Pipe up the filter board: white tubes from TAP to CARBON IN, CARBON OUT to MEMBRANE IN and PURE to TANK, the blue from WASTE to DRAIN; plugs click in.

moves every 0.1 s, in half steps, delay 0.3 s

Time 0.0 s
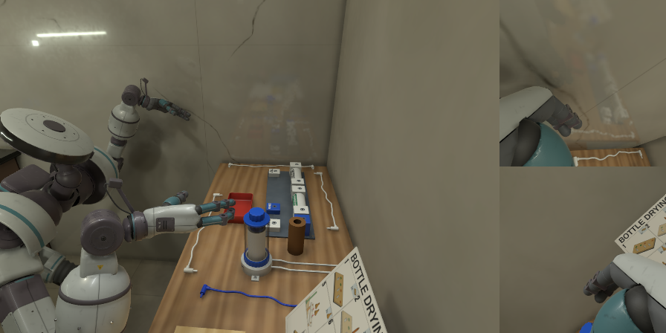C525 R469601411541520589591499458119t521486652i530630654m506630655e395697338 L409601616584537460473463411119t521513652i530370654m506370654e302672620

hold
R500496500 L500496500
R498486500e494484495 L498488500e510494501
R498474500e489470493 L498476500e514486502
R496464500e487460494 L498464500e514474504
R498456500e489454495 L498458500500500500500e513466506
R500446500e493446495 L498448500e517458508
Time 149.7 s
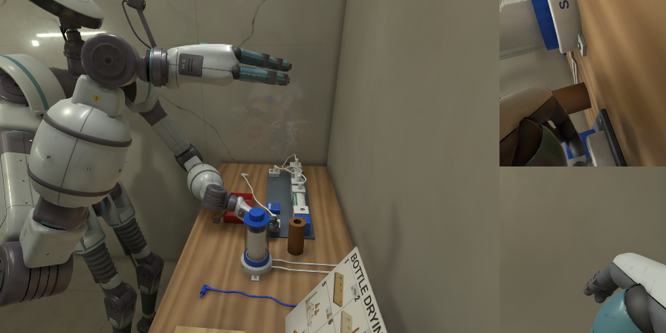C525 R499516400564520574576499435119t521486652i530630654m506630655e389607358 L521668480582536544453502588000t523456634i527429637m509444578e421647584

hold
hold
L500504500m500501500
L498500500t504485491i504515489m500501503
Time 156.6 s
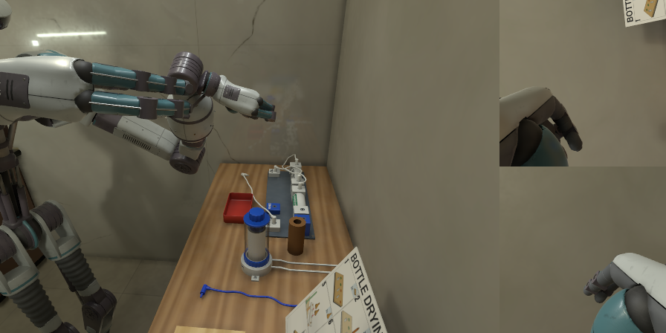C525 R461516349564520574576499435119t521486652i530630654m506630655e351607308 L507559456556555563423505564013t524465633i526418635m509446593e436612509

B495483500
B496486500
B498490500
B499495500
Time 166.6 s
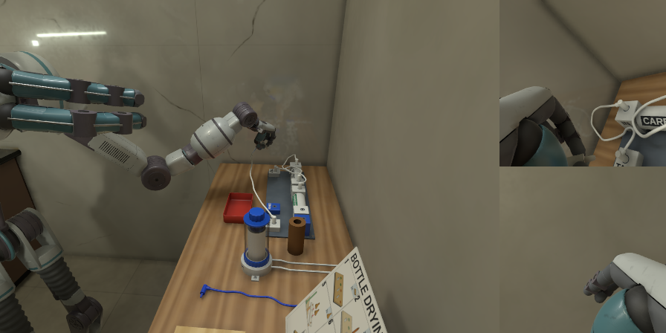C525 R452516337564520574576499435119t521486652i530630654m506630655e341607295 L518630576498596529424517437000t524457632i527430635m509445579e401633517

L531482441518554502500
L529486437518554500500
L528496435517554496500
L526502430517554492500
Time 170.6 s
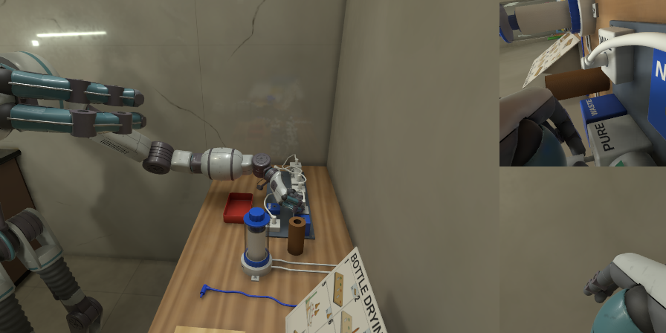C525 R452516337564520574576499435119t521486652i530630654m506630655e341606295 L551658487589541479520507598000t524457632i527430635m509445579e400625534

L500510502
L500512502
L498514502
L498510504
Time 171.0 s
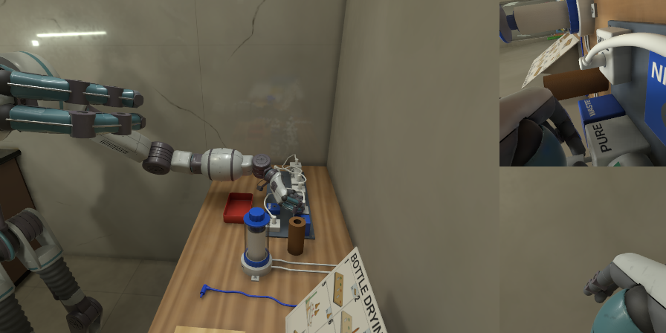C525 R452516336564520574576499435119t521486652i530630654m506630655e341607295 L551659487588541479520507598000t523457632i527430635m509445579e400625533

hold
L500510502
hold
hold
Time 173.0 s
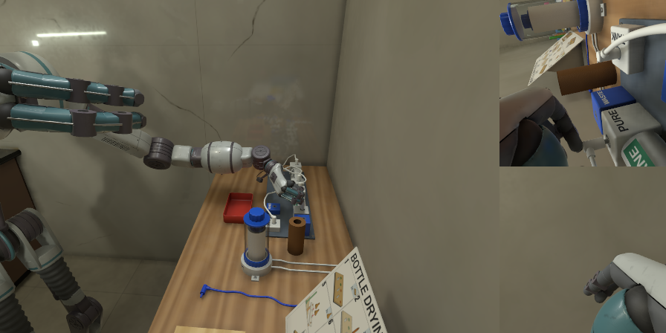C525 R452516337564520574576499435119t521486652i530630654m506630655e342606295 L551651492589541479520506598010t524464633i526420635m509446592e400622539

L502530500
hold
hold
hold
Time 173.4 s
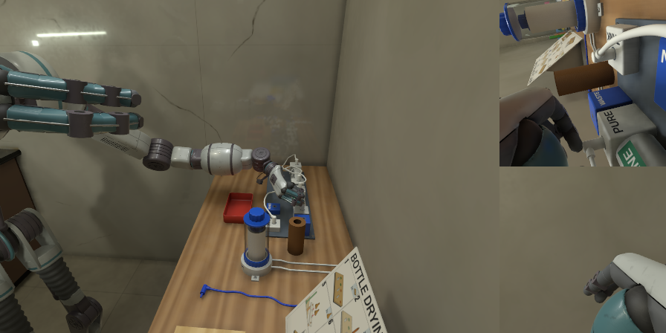C525 R451516336564520574576499435119t521486652i530630654m506630655e341607295 L551653492589540479520506598010t524463633i526420635m509445592e400623537

L498476496502498502500t500502500i500499500
L493426491502496504500e489476545
L480388465499490510500e487460565
L457392437498486520500
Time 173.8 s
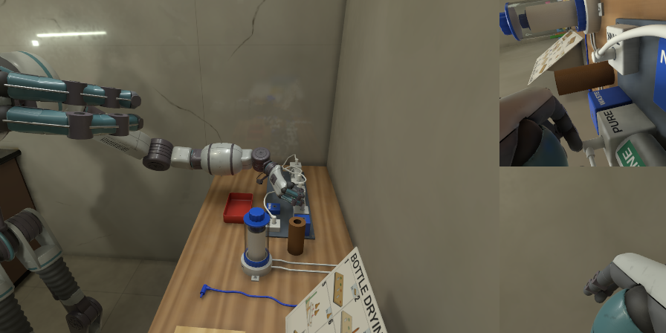C525 R451517336564520574576499435119t521486652i530630654m506630655e341607295 L551653492589541479520507598011t524464633i526419636m509445592e400623537

L443422419495484528500
L447428417495482530500e505470527
L449432418494482532500e512486499
L447436414492480533500e522490486
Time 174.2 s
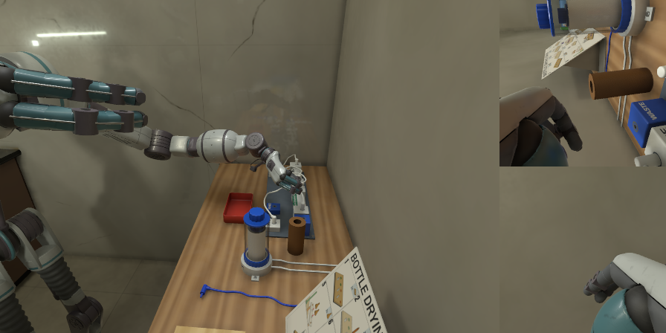C525 R452516337564520574576499435119t521486652i530630654m506630655e342606295 L545634484585551487510509599013t524465633i526418635m509445593e398616549

L446426411492480533500e533488478
L440430411492480535500
L438434408490478535500
L440438407488476535500
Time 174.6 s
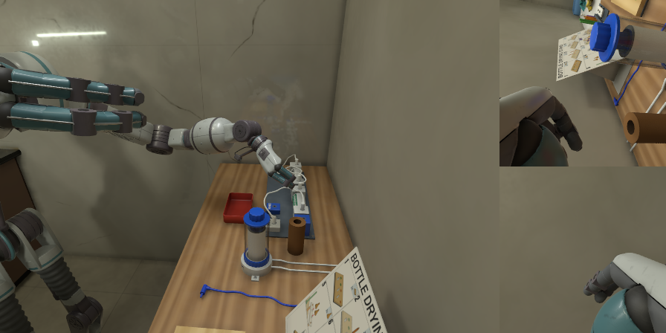C525 R452516337564520574576499435119t521486652i530630654m506630655e342606295 L533620466573568496493513599013t524465633i526418635m509445593e400611551

L441450403486476535500
L439458402484476534500
L435468400480476534500
L433476400476476534500e521530420
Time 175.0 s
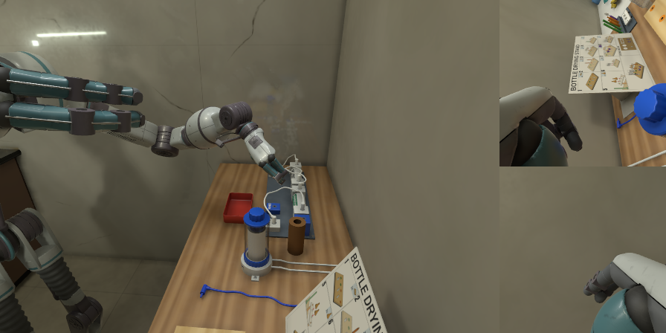C525 R452516337564520574576499435119t521486652i530630654m506630655e342606295 L519606447554584501473516595013t524465633i526418635m509445593e409610542

L431490400474474531500
L431498402473472529500
L431508402471472529500
L431514402469472529500
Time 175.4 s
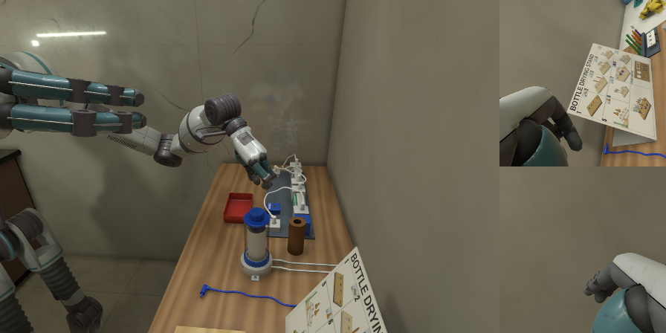C525 R452516337564520574576499435119t521486652i530630654m506630655e342606295 L505600426533594496452521585013t524465633i526418635m509445593e416613527

L432516404469472527500
L432514406469472525500
L441512419473476521500
L455510436480482516500e465542436
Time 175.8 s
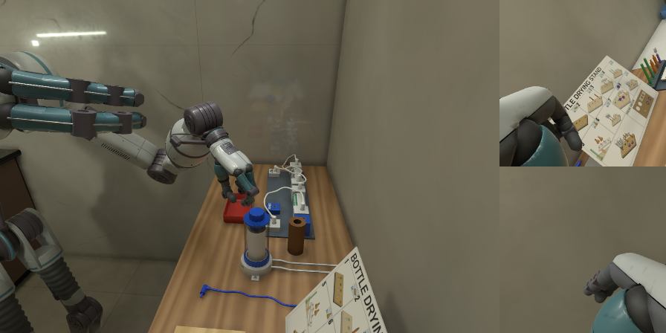C525 R452516337564520574576499435119t521486652i530630654m506630655e342606295 L489602404515597480431525568013t524465633i526418635m509445593e414624510

L474506463489490509500
hold
L500504500498500502500
hold
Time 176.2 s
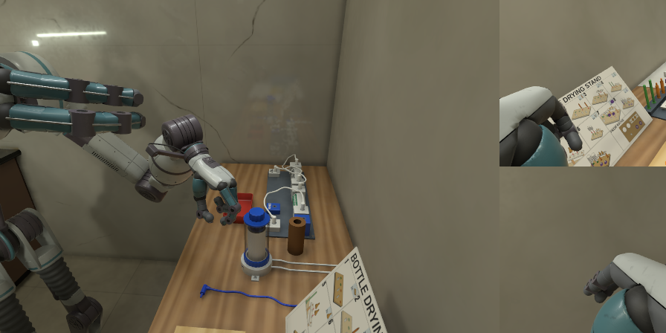C525 R452516336564520574576499435119t521486652i530630654m506630655e342606295 L477604388506593465418525552013t524465633i526418635m509445593e406634495

hold
B500500506
B500500521
B500501540
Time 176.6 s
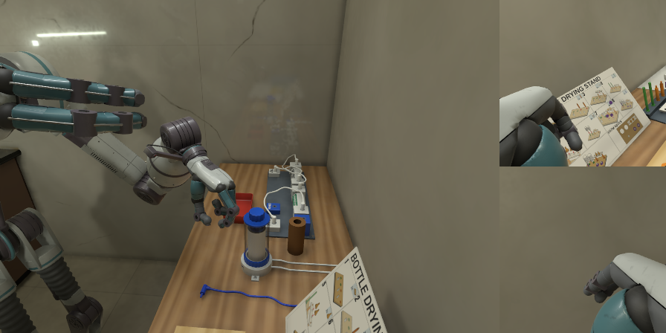C525 R452516337564520574576499435119t521486652i530630654m506630655e341607295 L477604388505593463417525551013t524465633i526418635m509445593e405636493

B501501555
L503500506500500500500 B501501563
B500501562
L498500498 B500501554
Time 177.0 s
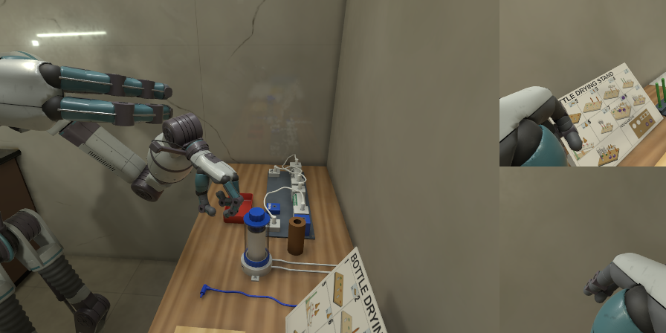C525 R459516348558520579581499441119t521486652i530630654m506630655e349606297 L480604401508593464414525544013t524465633i526418635m509445593e401636498

B500501540
B500501522
hold
hold
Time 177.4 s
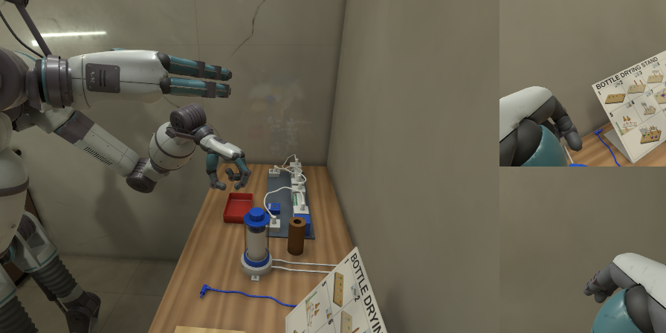C525 R472516377544520588590499455119t521486652i530630654m506630655e373607308 L484604432514593466408525529013t524465633i526418635m509445593e389636515

hold
hold
hold
L498504500
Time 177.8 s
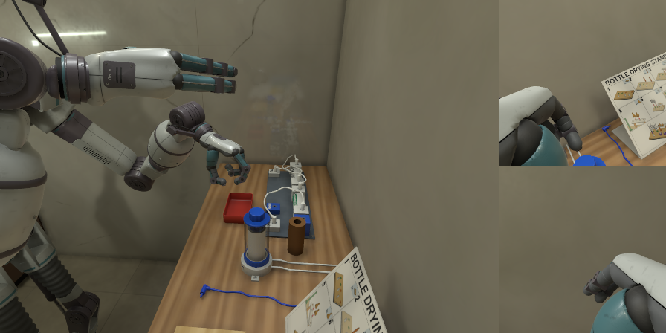C525 R473516380542520588590499457119t521486652i530630654m506630655e378606310 L483604436515593467407525527013t524465633i526418635m509445593e386636518

L487524486500500504500
L475550473497498510500
L464574460496498514500
L457586455496498514500
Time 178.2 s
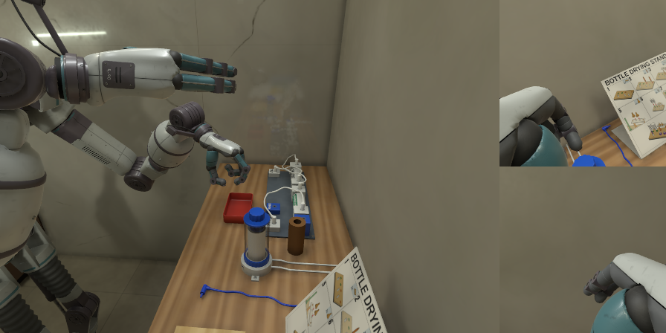C525 R473516380542520588590499457119t521486652i530630654m506630655e378606310 L483605436515593467407524527013t524465633i526418635m509445593e386636518

L457594457496498514500
L460598461496498514500
L466602464499500512500
L469604468499500512500
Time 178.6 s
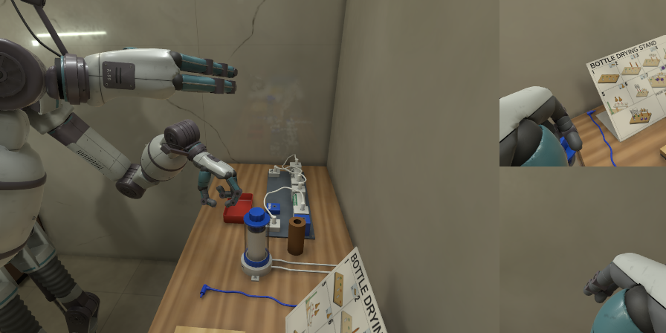C525 R473516380542520588590499457119t521486652i530630654m506630655e378607310 L475621427506593464405516525013t524465633i526418635m509445593e378642514

L469606468497500510500
L471606471497498510500
L471606473497498508500
L473602473497500508500
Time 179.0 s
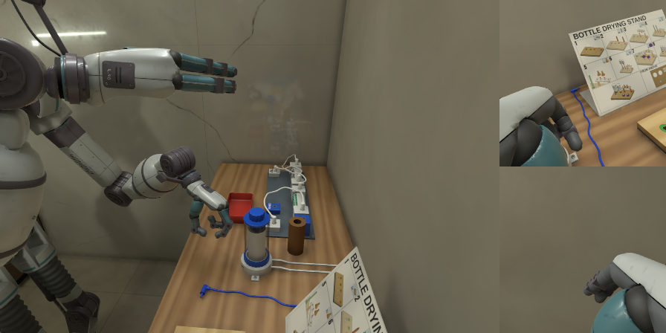C525 R473516380542520588590499457119t521486652i530630654m506630655e378606310 L467642420498593463403508524013t524465633i526418635m509445593e367649511

L480588480499500508500
L489568489499498506500
L494540495
hold
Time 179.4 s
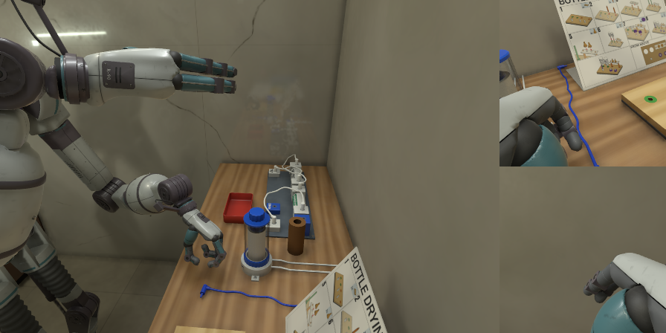C525 R473516380542520588590499457119t521486652i530630654m506630655e378606310 L461664414492592461403502524013t524465633i526418635m509445593e355654508

hold
hold
L504508482
L508516467
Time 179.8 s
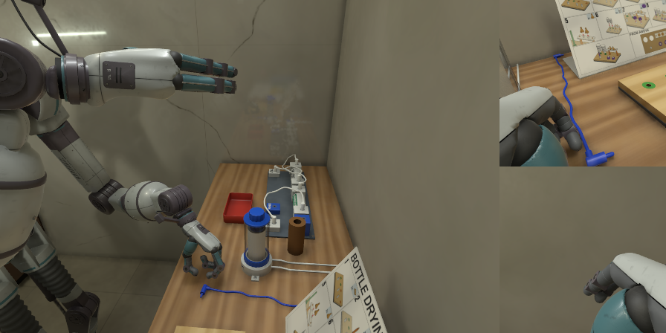C525 R473516380542520588590499457119t521486652i530630654m506630655e378606310 L460671413491591461403500523013t524465633i526418635m509445593e352656507

L509520459e518496486
L508522465500498500500e525490507
L504524480e515494510
L501524492e500500502
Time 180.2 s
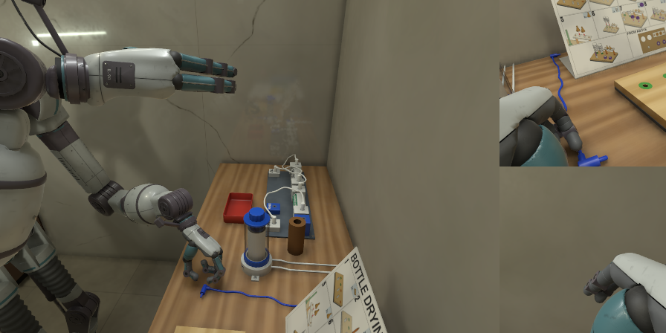C525 R473516380542520588590499457119t521486652i530630654m506630655e378607310 L461673408491591460403500523013t524465633i526418635m509445593e353656504

L498522498e494502499
L500518498
hold
L500504500
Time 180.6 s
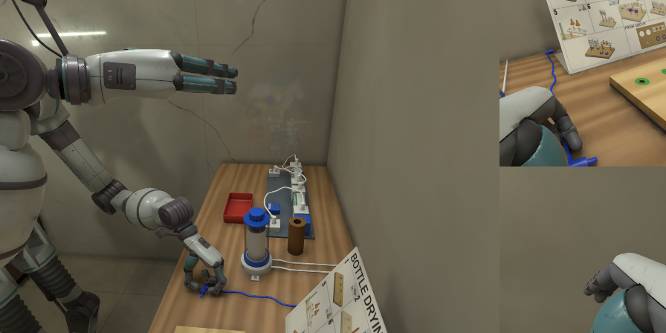C525 R473516380542520588590499457119t521486652i530630654m506630655e378607310 L462678404491591461403500522013t524465633i526418635m509445593e356655505

Lt500498500i500502500
L500504500t500495500i501505500
hold
Li500505500
Li500505500
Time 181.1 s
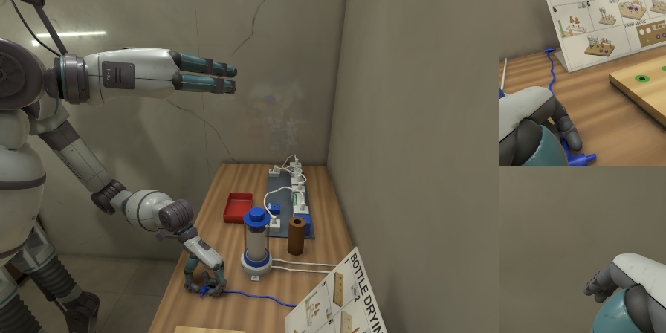C525 R473516380542520588590499457119t521486652i530630654m506630655e378607310 L462680404491591460403500522013t525465633i526419635m509445593e355655505

Li500505500
Lt499498501i501505500
Lt499497501i501505500
Lt499498500i500503499
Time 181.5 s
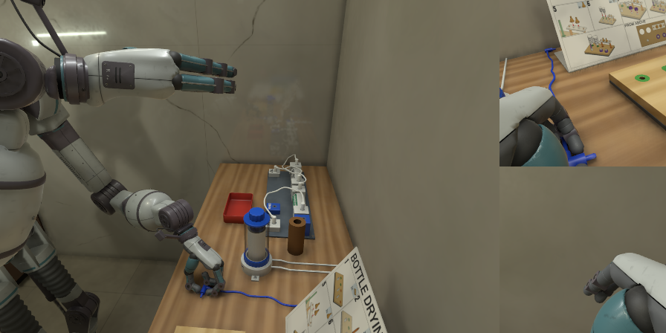C525 R473516380542520588590499457119t521486652i530630654m506630655e378607310 L461680404491591460403500522005t525461633i527425635m509445593e355655505

Lt500491496i501509495m500500497
Lt501483492i503515490m500501496
Lt502480490i504519488
Li504518489m500500496
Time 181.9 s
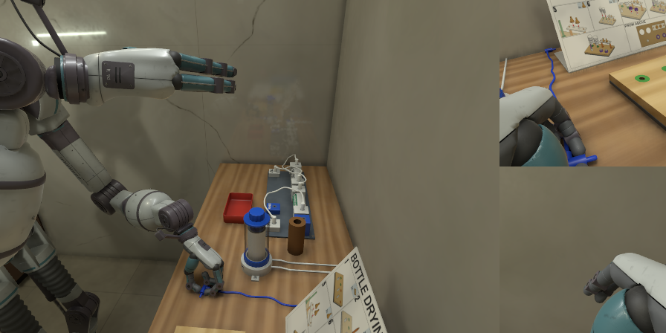C525 R473516380542520588590499457119t521486652i530630654m506630655e378607310 L461680404491591460403500522002t525460633i527429636m509445593e355655505

Lm500500496
Lm500500496
Lt502480491i504518490m500500496
hold
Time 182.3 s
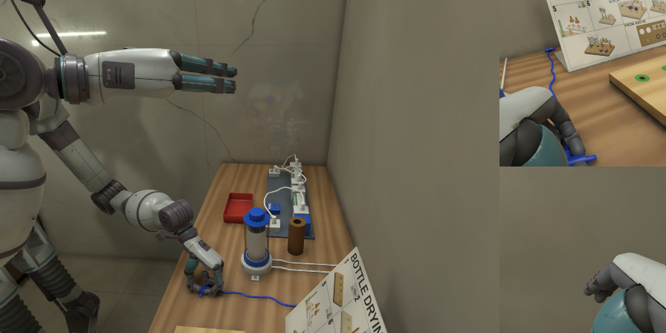C525 R473516380542520588590499457119t521486652i530630654m506630655e378607310 L462680404491591460403500522000t525458632i527431634m509446588e355655505

Lm500500496
hold
L500498500i504519489m500499497
L502466504500502500500
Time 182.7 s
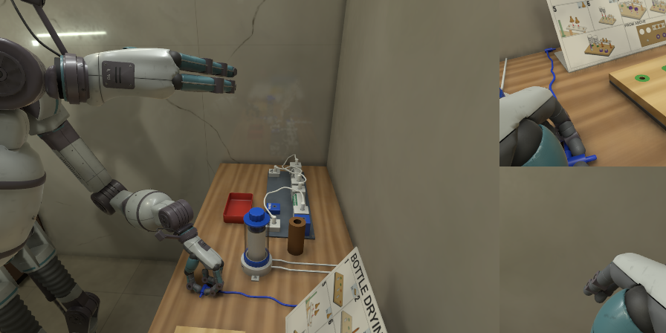C525 R473516380542520588590499457119t521486652i530630654m506630655e378606310 L461680404491591460403500522000t525458632i527430635m509446583e355655505

L501432512502504496500t502481491i504518490m500499498
L501420542511514489500t502484493i503515492
L498434572522524484500t502486494i503514493m500499499
L500444593526530481500t502484492i503516491
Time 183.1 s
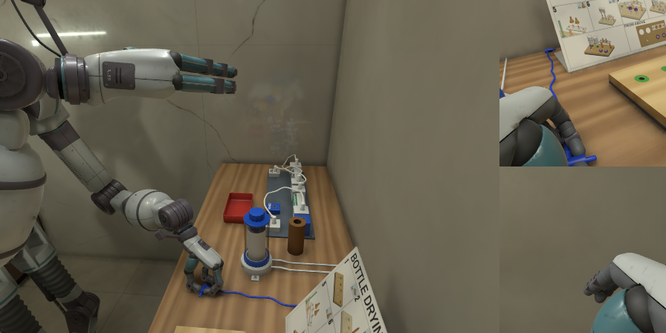C525 R473517380542520588590499457119t521486652i530630654m506630655e378607310 L461678404491591461403500523000t524458633i527431635m509445579e356655505

L499448597526532481500t503482491i503518490
L497452598526532481500t503479489i501519488
L497452596527532479500i502520488
L497454596529532479500t503478489
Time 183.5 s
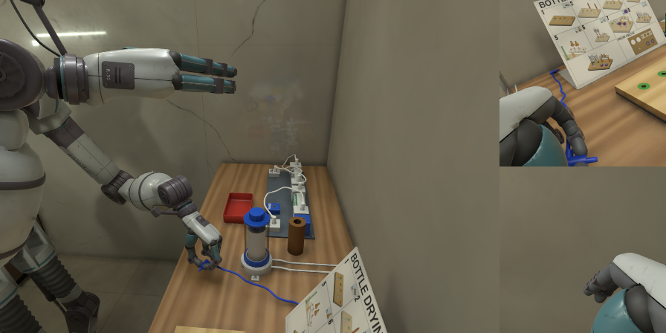C525 R473516380542520589590499457119t521486652i530630654m506630655e378606310 L462663418497596474407507537000t524458633i530431636m509444578e362649519

L499454599529532479500
L505456599527532479500
L511460600527534477500
L521466599525536473500
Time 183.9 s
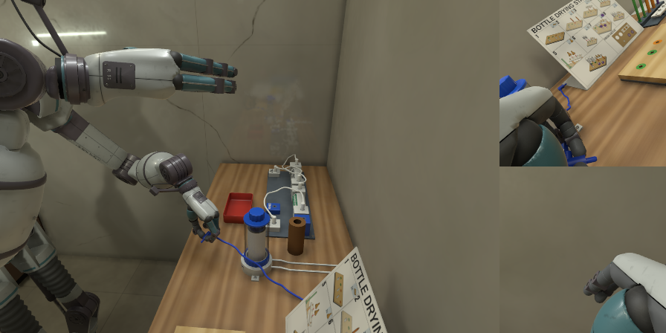C525 R473516380542520589590499457119t521486652i530630654m506630655e378607310 L462653439508599493420511559000t523458633i528431636m509444578e366638540

L531472598524536468500
L543482596520536468500
L554488591516536466500
L567498582512536465500
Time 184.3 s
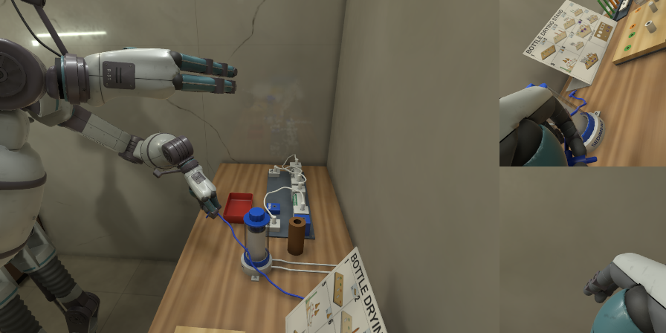C525 R473516380542520589590499457119t521486652i530630654m506630655e378607310 L465645460527596508439511578000t523458634i528431636m509444578e365623561

L576510575510534465500
L585516566506534464500
L586522558504532466500
L579520549501526470500e523462511
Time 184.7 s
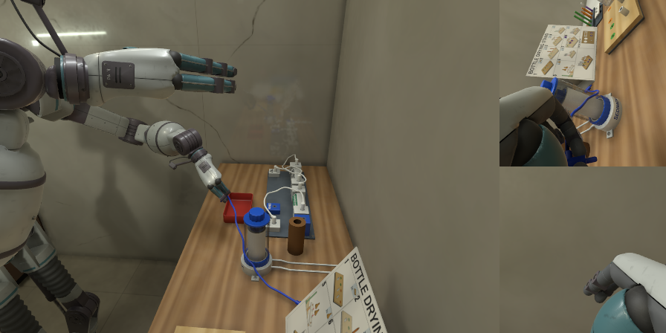C525 R473516380542520588590499457119t521486652i530630654m506630655e378607310 L477642479552585509465512593000t523458634i528431636m509444578e361608577

L566520540501522476500e522484499
L560516535502520478500e512526479
L561520533502520478500t503481490i503518489e505574452
L566518538501522476500t502485493i502515492m500500499e504598428
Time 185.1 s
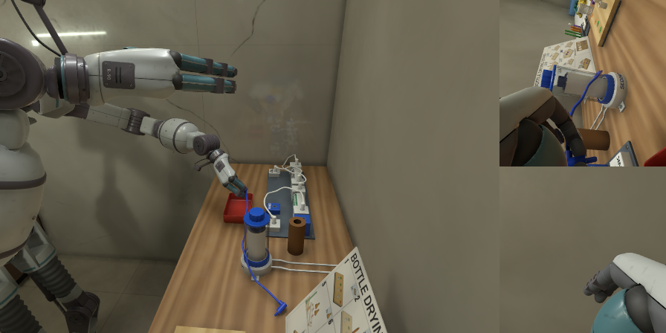C525 R473516380542520588590499457119t521486652i530630654m506630655e378606310 L495645491571570497489515598000t523458634i528431636m509444578e364598582

L572522542501524474500t503484492i503516491e517592417
L581530547501526470500t503482491i502517490m500500501
L581542545502528468500t504479489i503519488m500500501e564554401
L559552531501524472500t504478488i505521487e559538410
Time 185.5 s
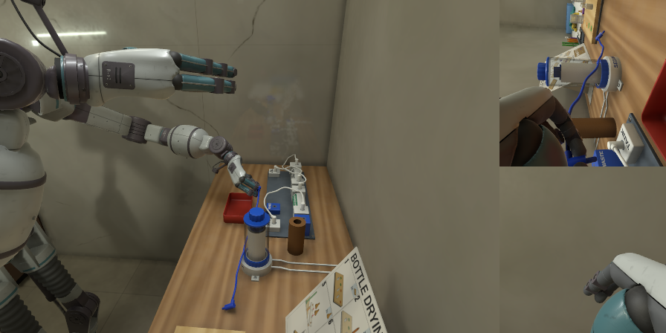C525 R473516380542520588590499457119t521486652i530630654m506630655e378607310 L509648498580558486507514599000t523458634i528431636m509444578e366610573

L530556516500516480500
L508540503501508490500
L502510500
hold
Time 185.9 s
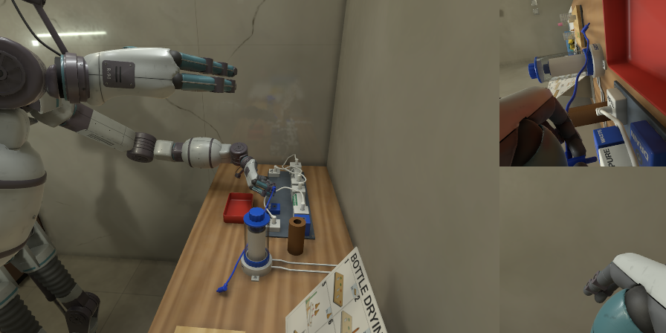C525 R473516380542520588590499457119t521486652i530630654m506630655e378606310 L524654506586540469529511595000t523458634i527431636m509444578e377622554

Lt503481491i504517490
Lt502485493i503513492m500500498
Lt502489495i502511494m500500499
L500502498
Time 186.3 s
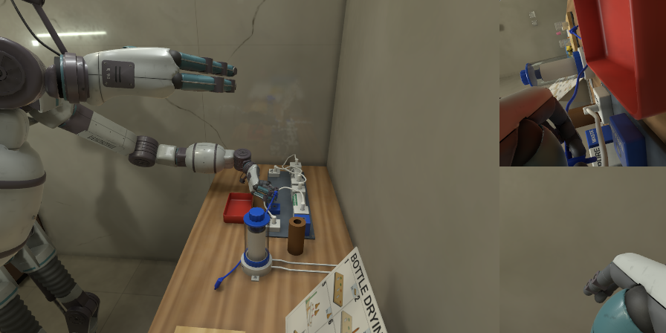C525 R473516380542520588590499457119t521486652i530630654m506630655e378606310 L526659507587535465533510594000t524458634i527431636m509444578e379624549

L500502498t502488495m500500501
hold
hold
hold
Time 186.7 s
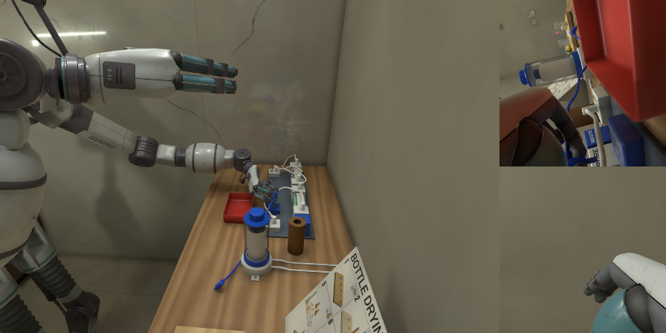C525 R473516380542520588590499457119t521486652i530630654m506630655e378606310 L526659507587536466533510594001t524458634i527431636m509444577e379624549

L498508500502500500500
L496516502504500500500
L494520501504500502500
L494520501504500502500
L496518500
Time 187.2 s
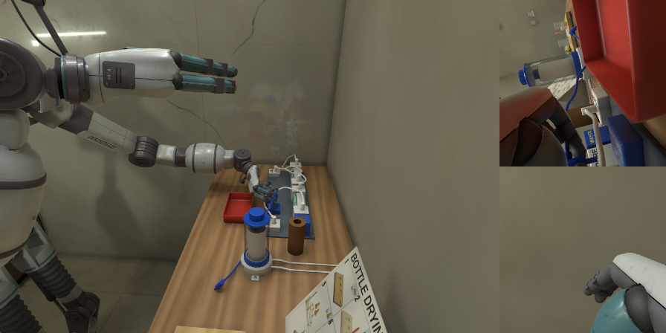C525 R473516380542520588590499457119t521486652i530630654m506630655e378606310 L526660507587536466533509594001t524458634i527431636m509444578e379624549

L498516500
L500512500
L500510500
L500510500
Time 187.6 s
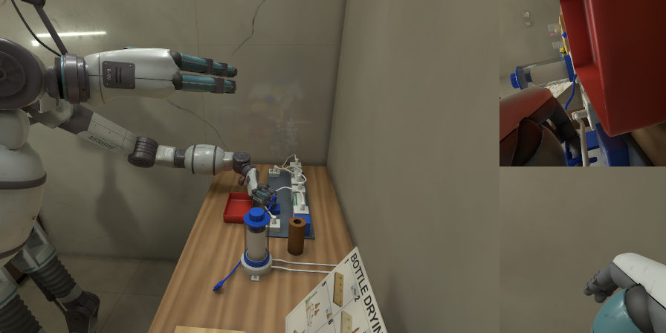C525 R473516380542520588590499457119t521486652i530630654m506630655e378606310 L524665507586538467533507594001t524458634i527431636m509444578e379625549

L500510500
L500508500
L500508500t502487494i502512494
Lt503485493i503514492
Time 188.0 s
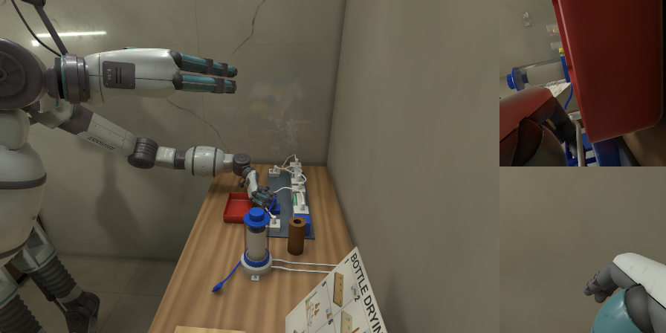C525 R473516380542520588590499457119t521486652i530630654m506630655e378606310 L524667507586538467533507594001t523458634i527431636m509444578e379625548

Lt503483492i503515491
Lt503481490i503517489
Lt503479489i502519488
Lt504478488i502521487
